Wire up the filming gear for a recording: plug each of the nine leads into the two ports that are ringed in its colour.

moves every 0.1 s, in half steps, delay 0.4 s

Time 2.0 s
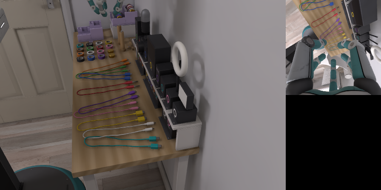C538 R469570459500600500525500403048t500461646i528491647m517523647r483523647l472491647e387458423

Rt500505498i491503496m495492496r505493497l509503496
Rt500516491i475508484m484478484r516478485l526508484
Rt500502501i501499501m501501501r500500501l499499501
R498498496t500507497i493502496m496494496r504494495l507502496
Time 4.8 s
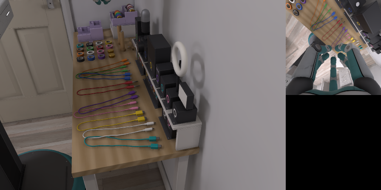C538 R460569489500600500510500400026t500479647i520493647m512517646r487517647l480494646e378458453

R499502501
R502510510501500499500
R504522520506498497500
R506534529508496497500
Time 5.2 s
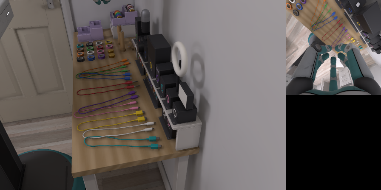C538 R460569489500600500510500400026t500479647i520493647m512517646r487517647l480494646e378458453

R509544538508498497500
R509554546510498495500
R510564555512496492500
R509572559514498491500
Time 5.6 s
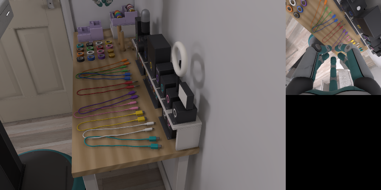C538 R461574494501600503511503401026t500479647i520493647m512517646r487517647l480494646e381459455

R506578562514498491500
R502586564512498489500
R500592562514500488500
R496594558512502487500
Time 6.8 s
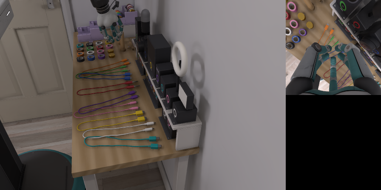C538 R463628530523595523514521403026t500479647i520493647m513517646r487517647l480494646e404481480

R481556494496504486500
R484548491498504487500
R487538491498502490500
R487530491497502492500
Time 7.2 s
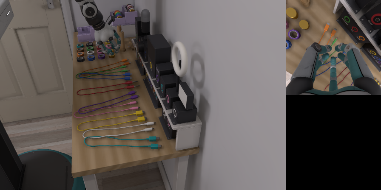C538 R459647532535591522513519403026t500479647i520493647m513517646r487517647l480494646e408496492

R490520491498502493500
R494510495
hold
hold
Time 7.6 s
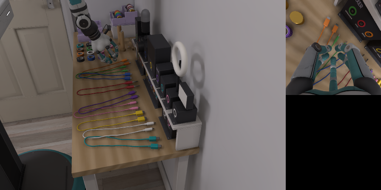C538 R456657531543588519512515402026t500479647i520493647m513517646r487517647l480494646e408504498

R498498496
hold
R503500500
R517506508
R530514511499498499500
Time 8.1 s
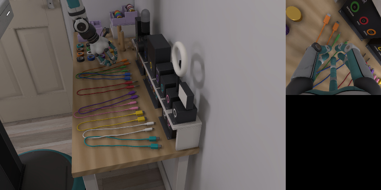C538 R456658530544588519512515402026t500479647i520493647m513517646r487517647l480494646e409505499

R538520515
R538522515501498499500
R532524513
R525524509
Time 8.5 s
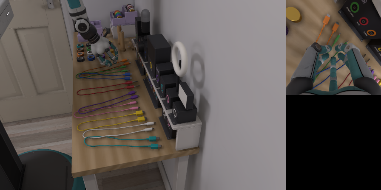C538 R458660531544588519512515402026t500479647i520493647m513517646r487517647l480494646e410508499

R516522506
R507518501
R503512500
R499508499r499500500
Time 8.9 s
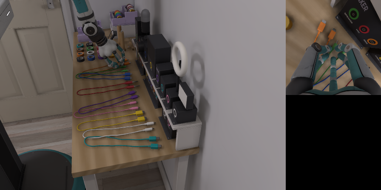C538 R466665535545587519513515402026t500479647i520493647m513517646r487517647l480494646e413515499

R497506497t500504499i495502498m497496498r502497499l503501499
R497506497t500505498i493502497m496494497r502495498l504502498
R497506497t500505498i493502497m496494497r502495498l504502498
R497504497
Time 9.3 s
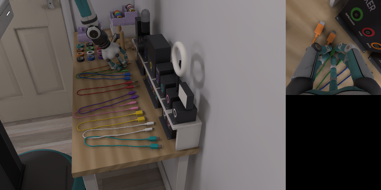C538 R468669536545587520514515402024t500479647i520493647m513517646r490516646l482494645e414518500

R496502496t500502499i497501499m498498499l501502500
R496504496i499501500
Ri498501499r500498500l501502500
R496504496t500501500
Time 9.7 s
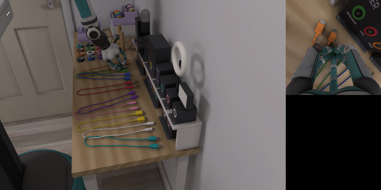C538 R468670536545587519513515402013t500484645i514495644m509512644r493512643l487494643e414519500

Rr500497500
hold
Rt500501499i497501499m498499499
Rl501503499
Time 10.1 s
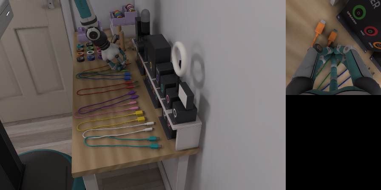C538 R467670536545587520514515402011t500486644i513496644m508510643r494511644l488494643e414519500

Rl501503500
Rt500501500
R497502494501500496500
R496502496502500491500
R496500496504500493500m498499500r500497499l501503499
R496498496504498493500i498501499
R496496496504498490500t500502500
R496494496504500490500m498498499
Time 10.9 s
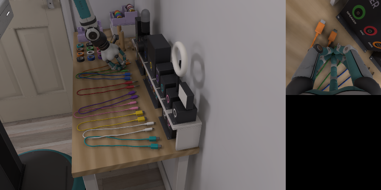C538 R467670536548585520514516402010t500486644i512496644m508510643r495511644l489494644e414519500

R496494496504500493500l502503499
R497492497504500493500t500502499i498501500r501496499
R497490497m498498499l503503499
R497486497r501496498
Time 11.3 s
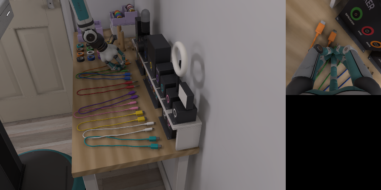C538 R467669535553582523515517403010t500487645i511496643m508510644r494511644l488494644e414520501

R500480497t500502499i497501499
R500476497m498497498
R499474499l503503498
R499480499r501495498
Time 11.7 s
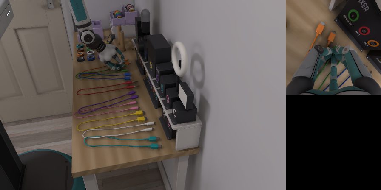C538 R467667535555580524516519403009t500487645i511496644m507510644r494511645l488494644e413519501

R500488500
R500496497
hold
hold
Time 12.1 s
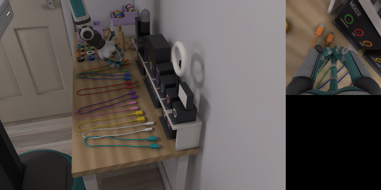C538 R467663535555580524516519403009t500487645i510496644m507510644r494511645l488495644e412515500

hold
R502492510500506497500
R507486525503512494500
R515482537504516490500
R520482540502518489500
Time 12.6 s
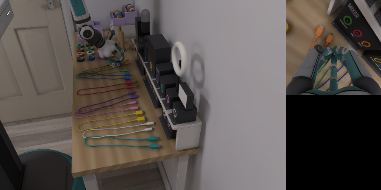C538 R467662535555580524516519403009t500487645i510496644m507510644r494511645l488495644e412514500

R527486535504518490500
R531490528504516490500
R529496518503512494500
R522498509501506496500
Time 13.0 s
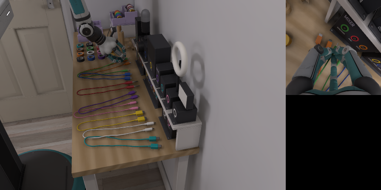C538 R470659542563576519506519402009t500487645i510496644m507510644r494511645l488495644e408516505

R513498501
hold
R499498499
hold
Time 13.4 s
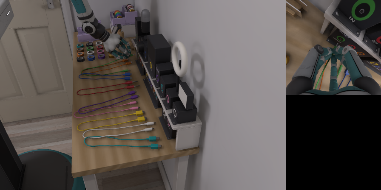C538 R477659547568572514498521402009t500487645i510496644m507510644r494511645l488495644e408520507

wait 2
R503500497501504501500
R507502495501506501500
R508502497
R506500500
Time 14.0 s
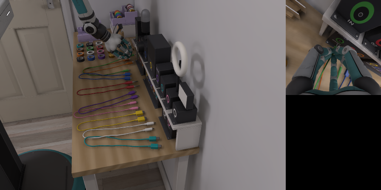C538 R477659547568572514498521402009t500487645i510496644m507510644r494511645l488495644e408520507

hold
R501498499
R507500498
R513498501
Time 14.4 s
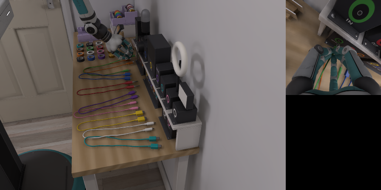C538 R479660547568572513496522402009t500487645i510496644m507510644r494511645l488495644e408522507

R508490500501500496500
R503482500502500491500m498498499
R501480499502500489500
R503482500504500487500
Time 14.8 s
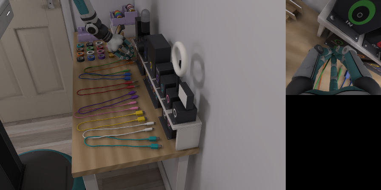C538 R480660547568572513496521402009t500487645i510496644m507510644r494511645l488495644e409522506

R504486501504500487500
R504492501504500487500t500500501i501500500m501500500r502498498l502501499
R506496500503500484500r502498498
R506500500503500481500r501498499
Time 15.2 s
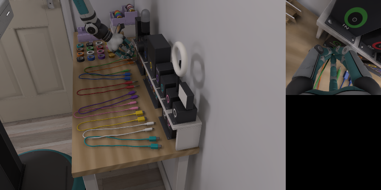C538 R480657547572568514497523403009t500487645i510496644m506510644r492511645l487495645e408522507

R504500498504500477500t500501499i498501499m499498499r502496498l504502498
R503498500504498477500t500498501i503499503m501502502r499500502l499500502
R503500500502498486500r499501502
R503498500503500494500i503499502
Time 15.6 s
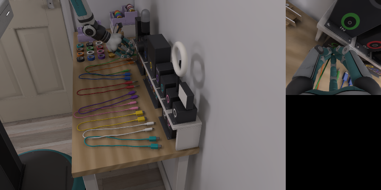C538 R481657548578561515500525403011t500487646i511496644m507510644r492512645l486495645e407525509

Rl500501501
hold
hold
R497498497502500489500t500498500i501500500m501501500r499500500l499501500
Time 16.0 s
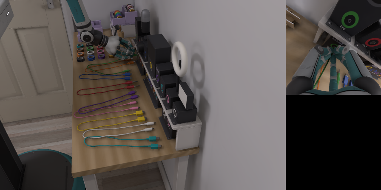C538 R481657548585551517503526404014t500485646i514495647m508512646r491513647l485495647e407529510

R493502496503498479500r498500500
R493506496506498473500t500495500i505499500m503504500r496503499l495499499
R493510496507498471500t500499500i502499500m501501500r497501499l497500499
R494514497507496471500t500497500i504498500m503503501r495504500l494499500
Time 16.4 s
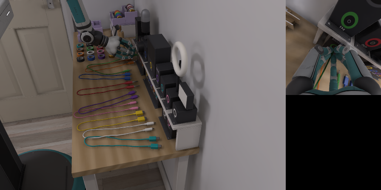C538 R482656548585549517504527404015t500485647i514495647m508512646r491513647l485495648e406530510

R497514497506498473500t500499500i502499500m502502500r498502500l497499500
R504510498503498484500t500498500r500502500
R510504501t500502500i498501500m499498500r502499500l502500500
R510500498501500499500t500502500i499501500m499499500
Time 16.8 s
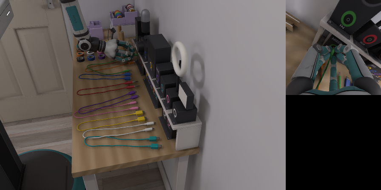C538 R481658548593531520511530405021t500482647i517495647m510514646r488515646l482495646e405543512

R504500498t500508496i490504495m494491495r506492495l510503495
R501498499t500501500i499500500m499499500r500499500l501500500
R501496499t500503501i497501501m498498501r501498501l502501501
R501496499l500500502
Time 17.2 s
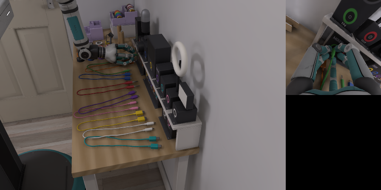C538 R483660548595521522515530406023t500481647i518494647m511515647r488516646l481494647e406549512

R501498499t500504501i497501501m498497501r502498501l503501501
R501498499t500503500i497501500r503496500l504502500
R501498499t500506497i492503496m495493496r505493496l508503496
R504498498t500513492i482506488m489485488r511485489l517506489
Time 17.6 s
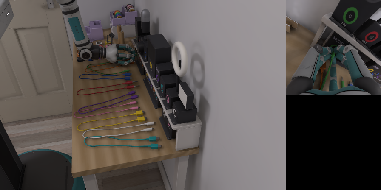C538 R483660548595521522515531406015t500485646i514495646m509512646r490513646l484495646e406549512

R507498501t500513492i481506488m489485488r511486489l517505489
R510496501t500513493r511486489l517505489
R513496501t500516490i479507485m487482485r513482485l521507485
R516498501500500500500i478507484m487481484r514481484l522507484
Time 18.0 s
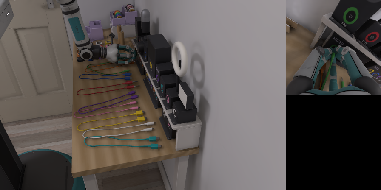C538 R484660548595521522515531406008t500489646i511497646m507509646r492510646l488496646e406549511

R517498502t500515490i479506485m487482485r513482485l521507485
R521498503t500514491i481505486m488482486r513483486l520506486
R523498504
R517498502i480506486
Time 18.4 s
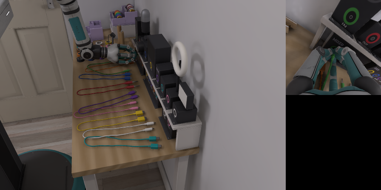C538 R485660549595521522515530406006t500490646i509498645m506509645r493510645l489497645e406550511

Rt500515490i479506485m487481484r513482485l521507485
Rt500516490i478507485
hold
R514498502t500512493i483505489m489485489r511485489l517506489
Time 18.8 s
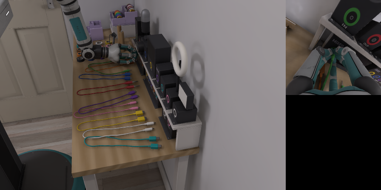C538 R486660549595521522515530406005t500491645i509498645m506509645r493509645l489497645e407550511

R507498501t500504498i494502497m496494497r504495497l506502497
R500498497t500500499i500500499m500499500r501500500l501500500
R499498499t500500499i500500499m500500499r500500499l500500499
R499498499t500501499i499500499m499499499r501499499l501500499
R493496496499500504500m499499499r500499499
R487494494498500509500t500499500i500500499m500501500r499501500l499500500
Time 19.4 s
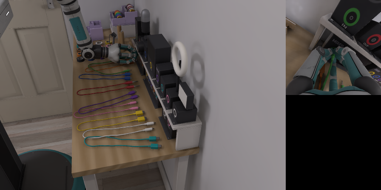C538 R486660549595521522515530406007t500489646i510497646m506509646r492510646l488496646e407550511

R477486493498500514500t500495499i504499499m503504499r497504499l495499499
R468478490495500520500t500497500i502499500m501502500r499502500l498499500
R463466491494500527500t500495500i504498501m503503500r498503500l496499500
R460462488493502532500t500495501i506498501m503504501r497504501l495498501
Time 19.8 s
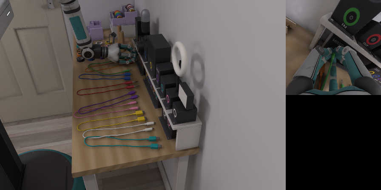C538 R485660548595524522514530406010t500488646i511497645m507511646r491511646l487496646e407547511

R455462478493504534500t500495501i506498501m503504501r498503501l496499501
R450468469495506533500
R448472462495506533500i502499501
R448476459495508533500m501501500
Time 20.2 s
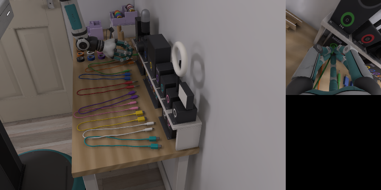C538 R477654547588543520508528404020t500482646i515495645m510514646r489515646l483494646e404529512

R450482457495508533500
R451494456495508533500
R465516455495508533500
R481534456495508533500
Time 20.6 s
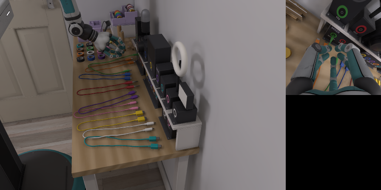C538 R465649539576564514497525403025t500479647i520494646m512517646r488517646l480494646e401510508

R495540461496506531500
R500536470497504524500
R502522483498504514500
R500506494499502504500
